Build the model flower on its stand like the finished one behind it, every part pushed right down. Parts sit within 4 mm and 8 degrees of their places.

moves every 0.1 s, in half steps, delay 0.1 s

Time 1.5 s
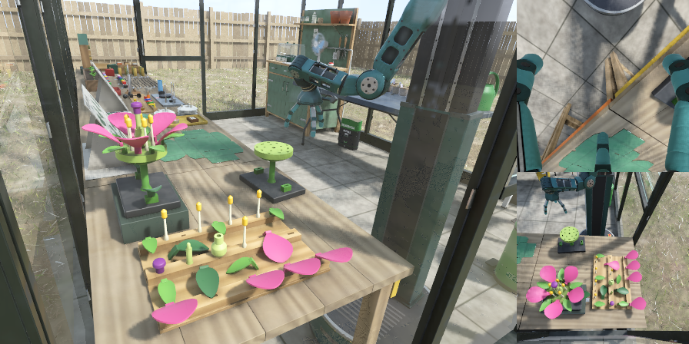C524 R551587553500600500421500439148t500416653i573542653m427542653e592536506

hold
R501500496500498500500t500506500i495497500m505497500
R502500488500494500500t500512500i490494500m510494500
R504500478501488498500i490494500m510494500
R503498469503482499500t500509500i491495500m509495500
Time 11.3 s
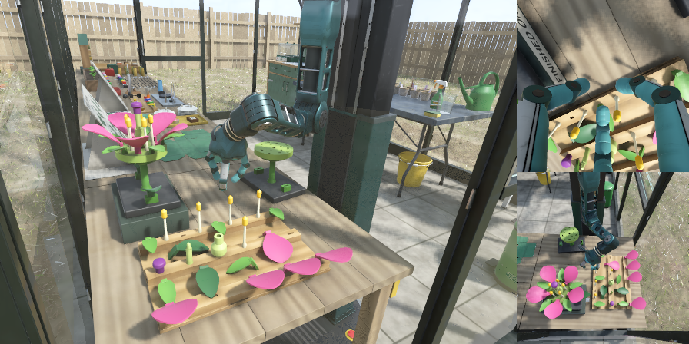C524 R480593437489597523585522452038t500473653i523514652m477514652e537556470

R487488431513466500500
R487488429513464500500
R489488430513464498500
R484490433513464498500
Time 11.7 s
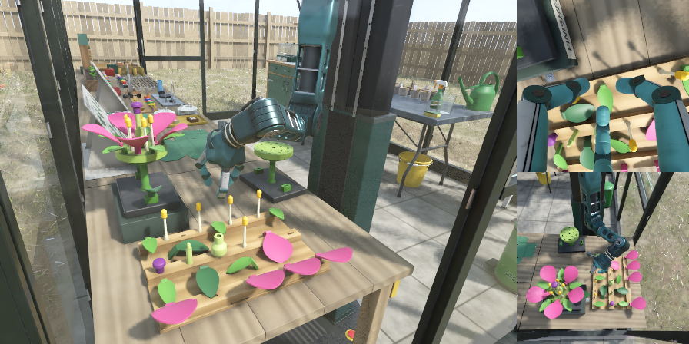C524 R477591423482594529594526477038t500473653i523514652m477514652e533555462

R478492432514466497500
R476498436513466494500
R476506438514466490500
R476510442513468488500
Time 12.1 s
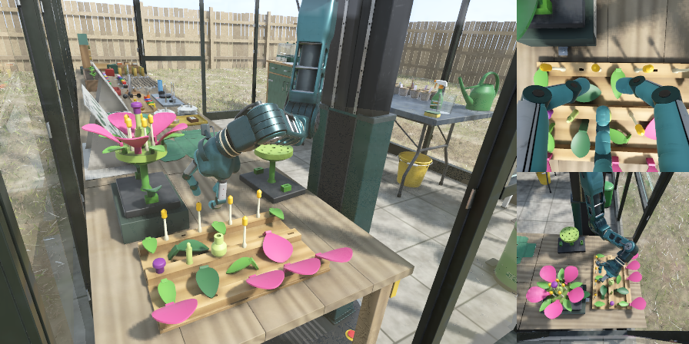C524 R473589411477592533597524500038t500473653i523514652m477514652e529554451

R477512447514470486500
R481516453516470486500
R485518454516470485500
R490518456516470485500
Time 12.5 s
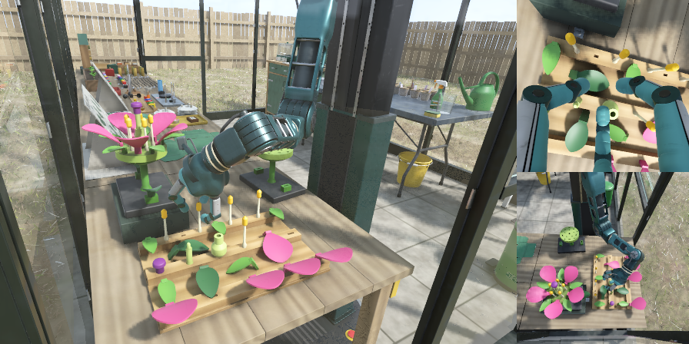C524 R468593398478589540595512528038t500473653i523514652m477514652e524551442

R491518461516472485500
R495520462519472483500
R497518463519472483500
R498516463519474483500
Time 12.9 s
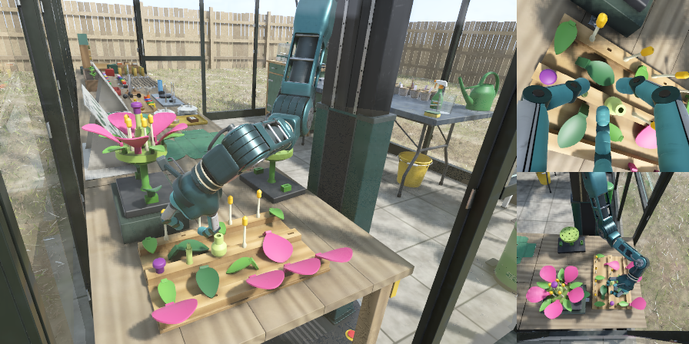C524 R467596390479585548588495547038t500473653i523514652m477514652e521546433

R500516466519474483500
R501516468519474483500
R500514470518476485500
R498510476516480486500
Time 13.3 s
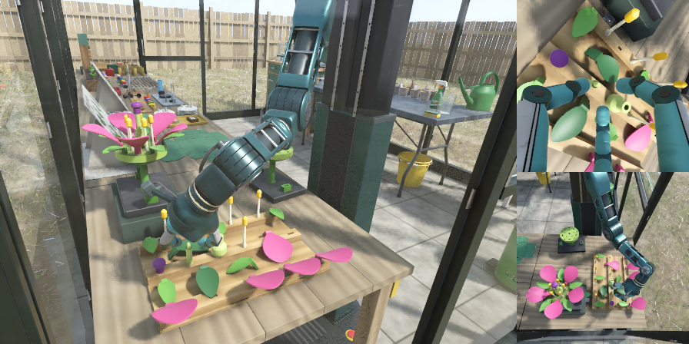C524 R467600383479580556576477561038t500473653i523514652m477514652e517540423

R496508482512486490500
R497506490506492494500
hold
hold
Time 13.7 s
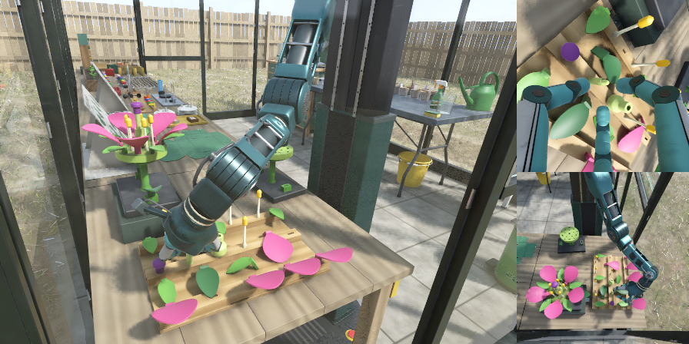C524 R466601380479577561568467565038t500473653i523514652m477514652e515534416

hold
R523522506499498502500
R543546511499496502500
R540558512
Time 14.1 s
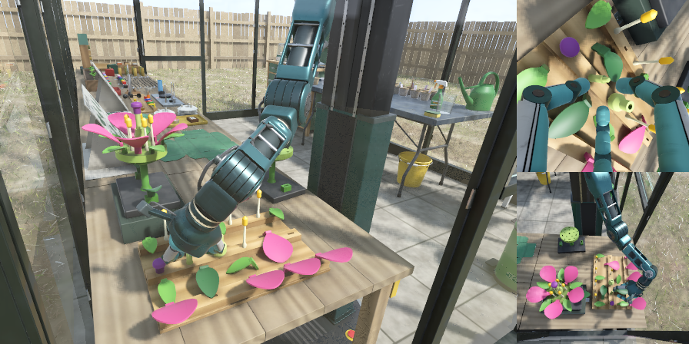C524 R469604381478577560568468566038t500473653i524514652m477514652e516535417

R521554507499498502500
R508546503
R502534501500500500500
R501518498
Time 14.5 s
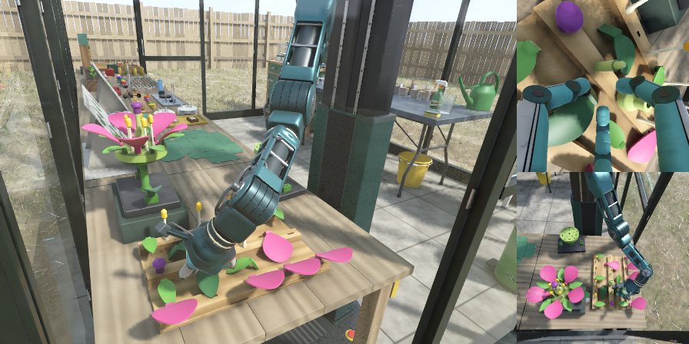C524 R474615382476577560567469567038t500473653i524514652m477514652e518536416

hold
R500500500
hold
Rt500503500i498499500m502499500
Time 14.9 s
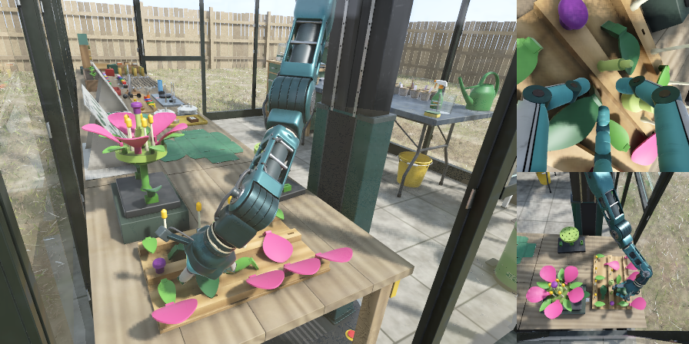C524 R474616382476577560567469567038t500473653i524514652m477514652e517533413

Rt500505500i496498500m504498500
Rt500506500
Rt500506500i496498500m504498500
Rt500505500i496497500m504497500
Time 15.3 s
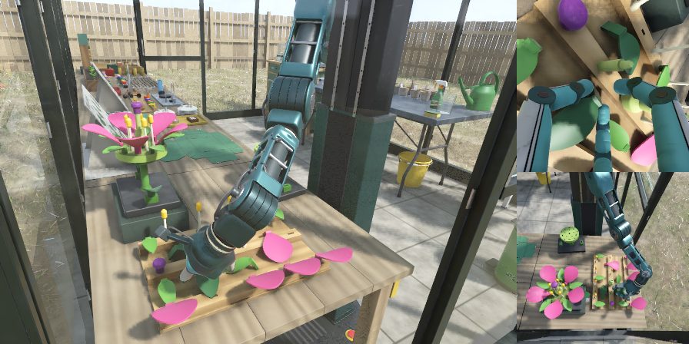C524 R473616382476577560567469567031t500477653i521512652m479512652e517533414

Rt500505500i496498500m504498500
Rt500505500i496497500m504497500
Rt500501500i496497500m500500499
Ri496497500m500500499
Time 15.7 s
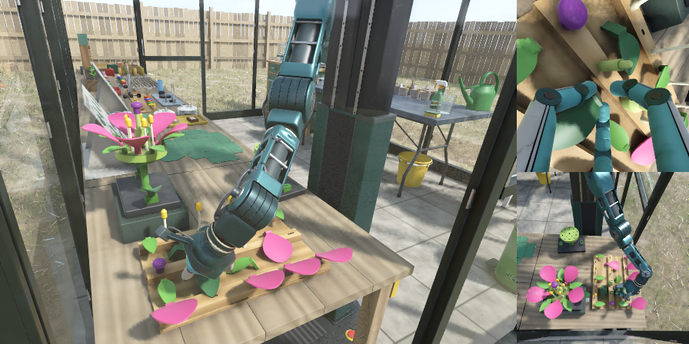C524 R474616382476577560567469567021t500482653i516509653m482510653e517533414

Ri495497500
Rt500500499i495497500
Ri495497500
Ri495497500
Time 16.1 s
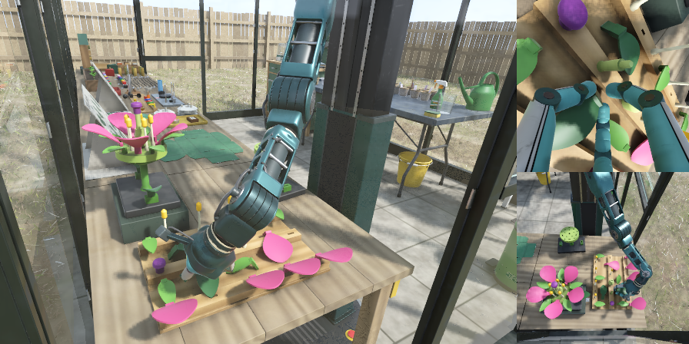C524 R474616382476577560567469567018t500482653i511506653m481511653e517533414

Ri495497500
Ri495497500
Rt500507497i493496495m508495496
Rt500513494i486492489m516491492
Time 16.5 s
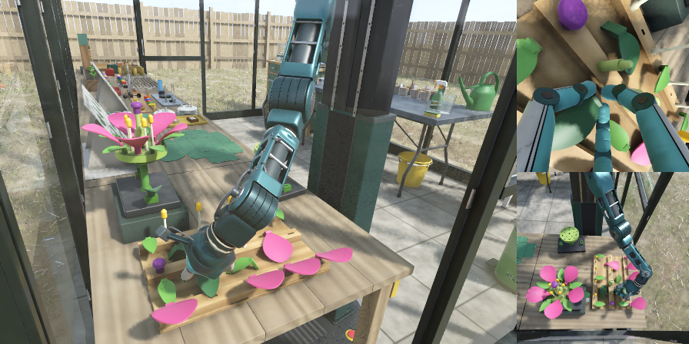C524 R474616382476577560567469567014t500481652i505503653m481511652e517533414

Rt500517491i482490484m522488487
Ri486492489m520488488
R500492500t500512494i491495493m516490491
R500482500t500509496i494497496m513493494
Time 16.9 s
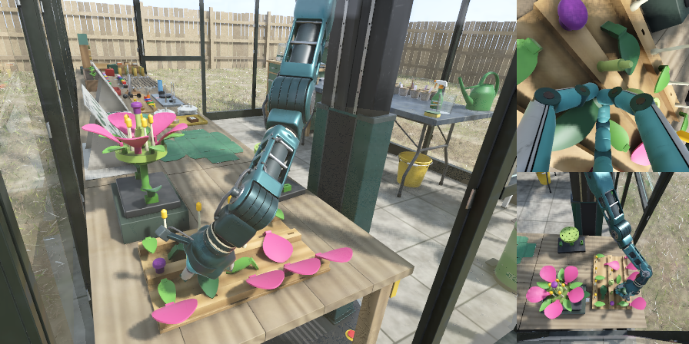C524 R473616382476577560567469567005t500485651i500500648m484509651e517533414

R500470500m512493494
R500460500
R500452500
R499452502
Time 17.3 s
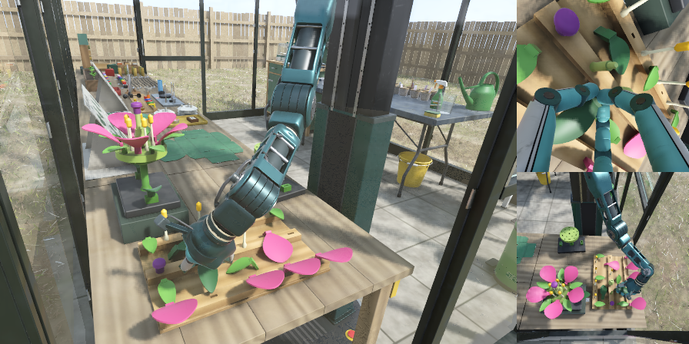C524 R474609382476577560567469567006t500485651i500500648m485509651e519537418

R499468502
hold
hold
hold
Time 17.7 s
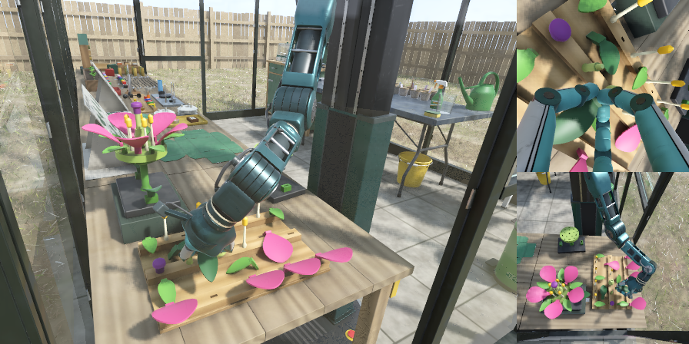C524 R474604382477577560567469567005t500485651i500500648m485509651e520539421

hold
R507492498494502500500
R517482500488504498500
R528472506482504498500
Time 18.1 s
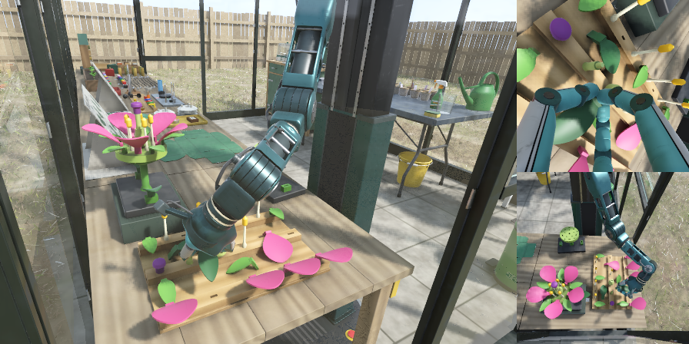C524 R474603382477578558568470567005t500485651i500500648m485509651e520540421

R538466512476506496500
R554466522472504494500t500510495i494496496m513492493
R568470529470502494500t500512494i492495494m515491491
R582478543470500494500t500514493i490494492m517489490
